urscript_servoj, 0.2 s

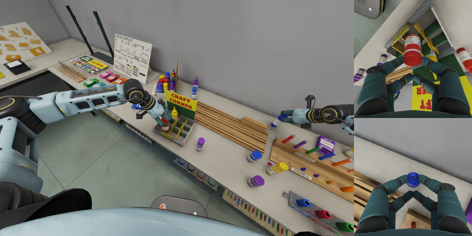R joints 94 74 -112 81 -93 36 -79, 594 -495 117, 59 -1 -81, -1 -100 0, 16, tips 18 -15 131, 19 17 131, -19 6 128, -19 -6 128. L joints 81 56 -90 113 -94 56 82, 480 112 139, 21 -44 -88, 90 44 -1, 30, tips 18 22 130, 19 -24 131, -19 -7 125, -19 7 125. Torso joints 663. Base. Camera 128 10 597, 62 9 -78, 15 -99 0
servoj([1.6331, 1.2985, -1.9476, 1.4131, -1.6231, 0.6340, -1.3824]) # right
rq_move(219) # right
set_thumb([0.018, -0.015, 0.131]) # right
set_index([0.019, 0.017, 0.131]) # right
set_middle([-0.019, 0.006, 0.128]) # right
set_ring([-0.019, -0.006, 0.128]) # right
servoj([1.4061, 0.9811, -1.5675, 1.9751, -1.6382, 0.9822, 1.4359]) # left
rq_move(186) # left
set_thumb([0.018, 0.022, 0.130]) # left
set_index([0.019, -0.024, 0.131]) # left
set_middle([-0.019, -0.007, 0.125]) # left
set_ring([-0.019, 0.007, 0.125]) # left
set_torso([0.663])
set_base([0.000, 0.000, 0.0000])

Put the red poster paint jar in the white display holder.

servoj([1.6354, 1.3005, -1.9467, 1.4156, -1.6244, 0.6362, -1.3818]) # right
rq_move(252) # right
set_thumb([0.018, -0.003, 0.126]) # right
set_index([0.019, -0.004, 0.122]) # right
set_middle([-0.019, -0.004, 0.123]) # right
set_ring([-0.019, 0.004, 0.123]) # right
servoj([1.3508, 0.9586, -1.6249, 1.9271, -1.6860, 0.8939, 1.4109]) # left
rq_move(219) # left
set_thumb([0.018, 0.009, 0.126]) # left
set_index([0.019, -0.004, 0.124]) # left
set_middle([-0.019, -0.005, 0.124]) # left
set_ring([-0.019, 0.005, 0.124]) # left
set_base([0.000, 0.000, 0.0002])
